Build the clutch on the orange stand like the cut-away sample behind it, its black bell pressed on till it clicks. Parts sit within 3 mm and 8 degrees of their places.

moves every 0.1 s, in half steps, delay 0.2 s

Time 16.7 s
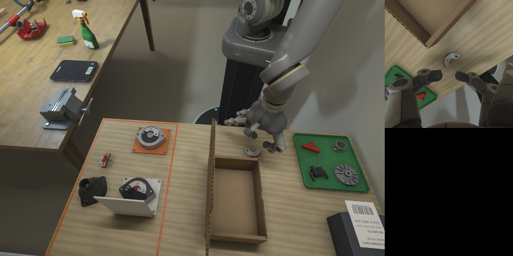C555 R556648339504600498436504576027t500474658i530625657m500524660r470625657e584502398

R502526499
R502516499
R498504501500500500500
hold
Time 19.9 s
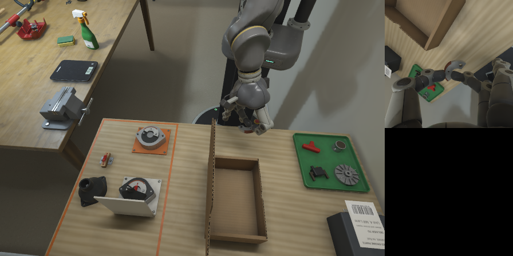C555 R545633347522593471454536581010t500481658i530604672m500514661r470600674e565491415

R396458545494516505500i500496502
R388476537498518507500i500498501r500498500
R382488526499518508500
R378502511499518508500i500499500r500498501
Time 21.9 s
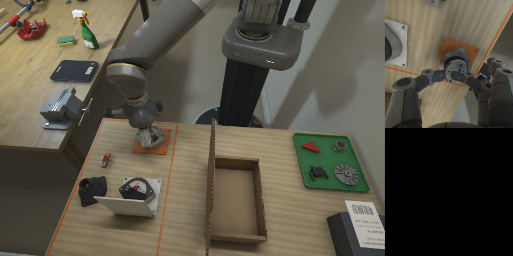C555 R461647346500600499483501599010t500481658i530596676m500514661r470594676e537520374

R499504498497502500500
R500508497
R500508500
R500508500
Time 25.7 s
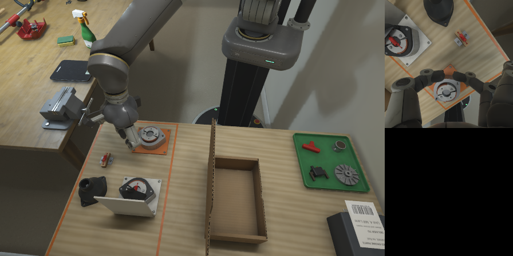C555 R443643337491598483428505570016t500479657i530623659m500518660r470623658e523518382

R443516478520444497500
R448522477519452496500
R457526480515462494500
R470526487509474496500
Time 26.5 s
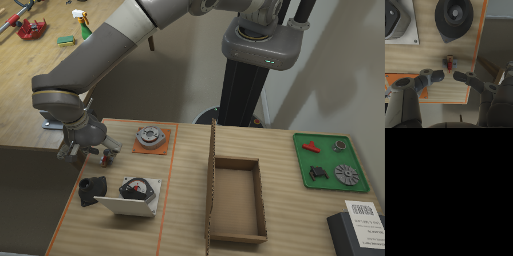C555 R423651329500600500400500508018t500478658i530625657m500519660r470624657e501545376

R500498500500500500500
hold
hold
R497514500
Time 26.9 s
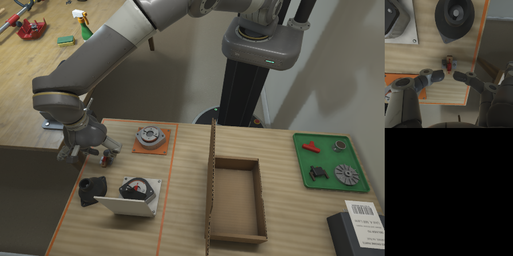C555 R423652329500600500400500507018t500478658i530625657m500519660r470624657e501545376

R493526498
R496530498
R498524501t500505500m500496500
R501516502t500506500m500495500
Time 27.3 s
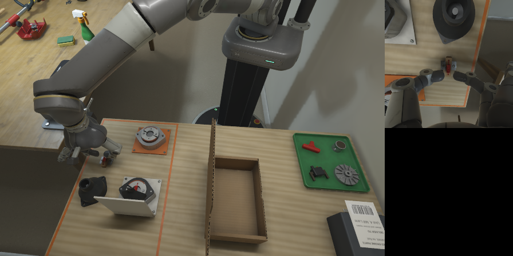C555 R422655329500600500400500507018t500478658i530625657m500519660r470624657e500547376

R500510500
Rt500504500m500495500
Rt500504500m500495500
Rm500495500
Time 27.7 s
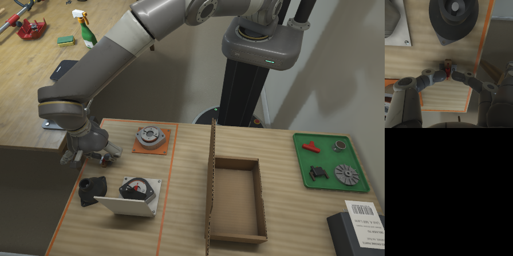C555 R422659329500600500400500507009t500483658i530625657m500515660r470624657e499549375

Rt500504499m500495500
Rt500500499m500499499
Rt500502498i500497502m500495497r500498502
R500502500t500503497i500493506m500494496r500493506
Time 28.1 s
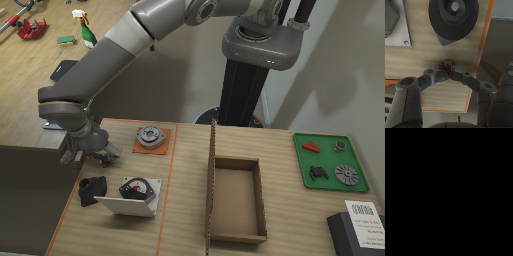C555 R422659329500600500400500507003t500485659i530625657m500511661r470624657e499549375

Rt500505497i500493506m500492496
Ri500493505r500492506
Rt500506497i500492506m500491496r500492506
Ri500492506m500490495r500492506
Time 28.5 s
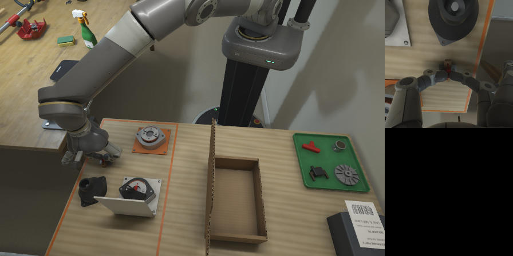C555 R422659329500600500400500507003t500485658i530619661m500511660r470619662e499549375

Rt500507496i500492505r500492505
R501498502i500492505m500489494r500492505
R501480502t500508495i500492505m500488493r500493504
R505460506497500500500i500492505r500492505
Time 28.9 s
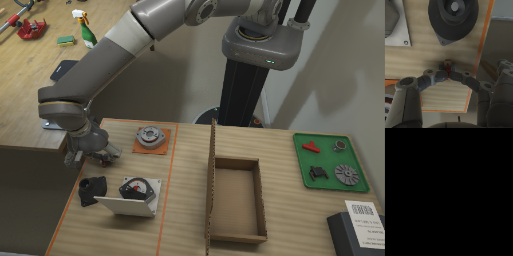C555 R422659329500600500400500507002t500485658i530610668m500511660r470611668e499549375

R523446518490500500500i500492504r500493504
R542444529480500500500i500493504r500494503
R556450535474500499500i500494503
R567458542473500498500r500497501
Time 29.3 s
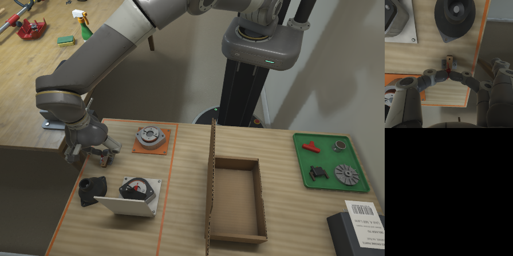C555 R424652331500600496400500507002t500485658i530601673m500511660r470601674e502541378

R575468543482500499500r500497501
R588480547503500498500
R594494545523500498500
R584506539532500499500
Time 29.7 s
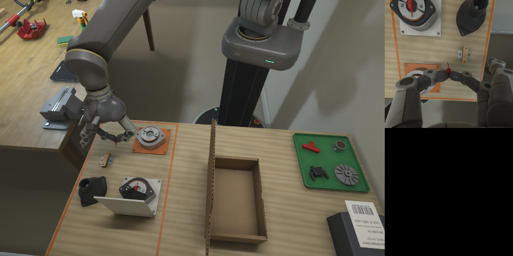C555 R438642339500598478400501507002t500485658i530595676m500511660r470597675e510518392

R566514531529500498500
R542520523519500498500
R526520515510498500500
R512512506
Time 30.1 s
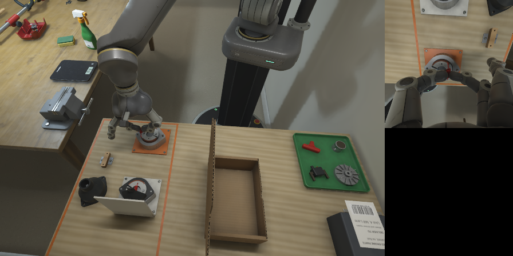C555 R456642348500600495400500507002t500485658i530595676m500511660r470595676e523511390

hold
R499500498502500499500
hold
hold
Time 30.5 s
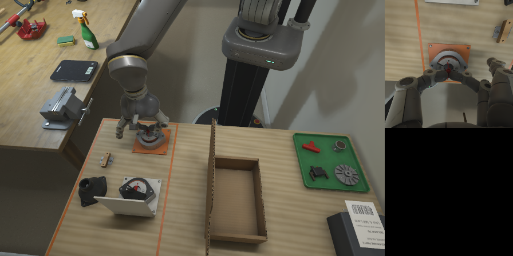C555 R460645350500600499400500507002t500485658i530595676m500511660r470595676e525512388

R501502502500502503500
R501506502502502509500
R500508500502502513500
R502508499502504516500
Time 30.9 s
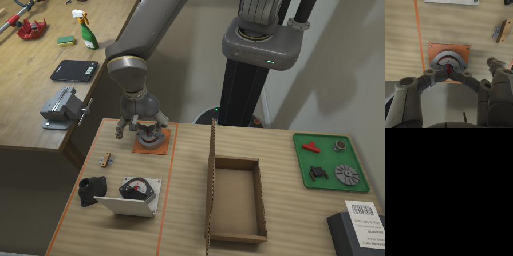C555 R460645350500600500400500507002t500485658i530595676m500511660r470595676e525512388

R501510502501504514500
R500510500
R500510500
R499510498
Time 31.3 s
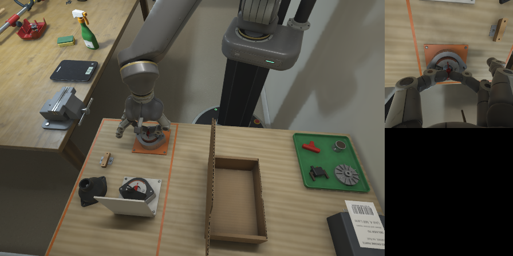C555 R460647350489599501401489509002t500485658i530595676m500511660r470595676e530511386

R500510500
R500508500
R500506500
hold
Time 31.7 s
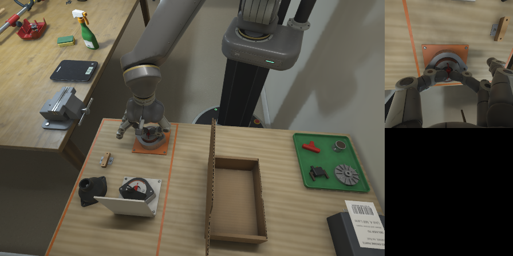C555 R460650350489599501401488510002t500485658i530595676m500511660r470595676e530513385

hold
Rt500505497m500491495r500499500
Rt500501499m500497499r500499500
R500500500t500499500m500501500r500501500
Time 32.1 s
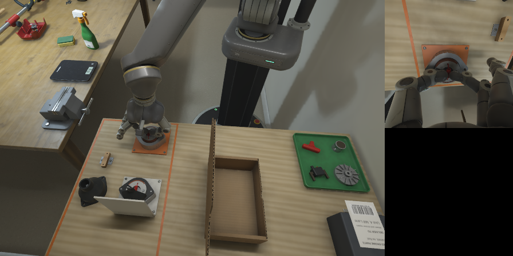C555 R460650350489599501401489510002t500486658i530595676m500511660r470595676e530513384

Rt500497500m500502500r500501500
Rt500496500m500504500
Rt500494500i500502499m500506500r500501499
Rt500492501i500515492m500507500r500515492
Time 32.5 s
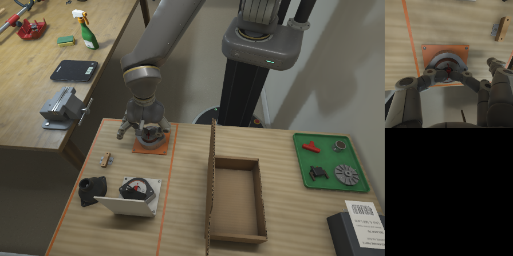C555 R460650350489599501401489510003t500485658i530595676m500512660r470596676e530513384

Rt500492501i500517491r500517491
Rt500493501i500516490r500516490
R500500500t500494501i500514490r500515489
R499484498i500512491r500513490
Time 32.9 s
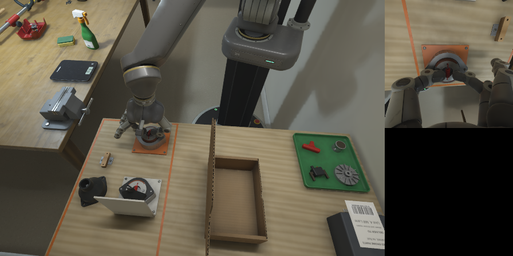C555 R460650350489599501401489510016t500479657i530606671m500518660r470607670e530513385

R492468493497500502500t500493501i500510492m500504500r500510492
R475460474488500504500t500489500i500506495m500512499r500505496
R459462456478498507500t500489501m500514499
R451472444466496511500m500512500r500503497
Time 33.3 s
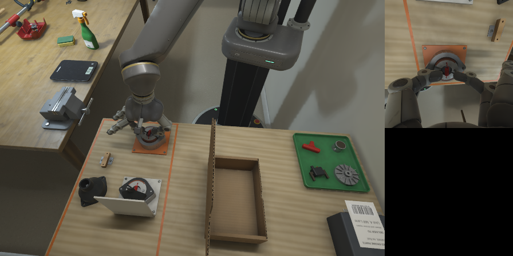C555 R459646349488599500401488510023t500474658i530621660m500520660r470624658e531511386

R448480441456496515500r500502498
R445482437456498518500t500498500
R441482432462498519500m500501500r500502498
R435486424474498509500t500500499e446524508
